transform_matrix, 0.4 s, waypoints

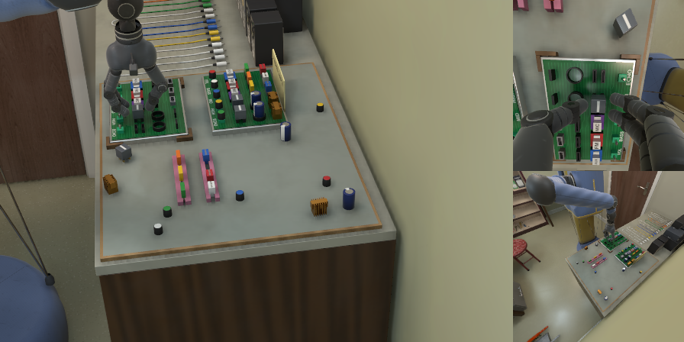R 575 -13 69, -2 6 -100, -99 -12 2, 35, tips 0 -29 177, 15 28 178, -15 28 178. Base. Camera 878 -1715 1112, -1 81 -59, 100 0 -3
matrix: 0.116 -0.993 -0.023 0.575 -0.992 -0.117 0.055 -0.013 -0.057 0.016 -0.998 0.069; gripper: 0.035; thumb: 0.000 -0.029 0.177; index: 0.015 0.028 0.178; middle: -0.015 0.028 0.178
base: 0.000 0.000 0.000

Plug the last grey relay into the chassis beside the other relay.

matrix: 0.321 -0.947 -0.020 0.569 -0.946 -0.321 0.034 -0.058 -0.038 0.008 -0.999 0.084; gripper: 0.036; thumb: 0.000 -0.030 0.177
